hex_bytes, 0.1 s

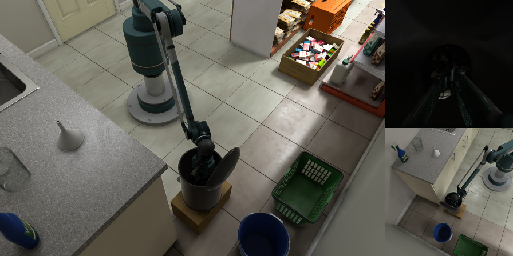R -4 1439 712, -11 99 -13, -79 0 62, 5. Camera 1837, -3 79 61, 100 3 0

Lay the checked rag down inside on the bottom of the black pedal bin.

7E48008C3800800800B99
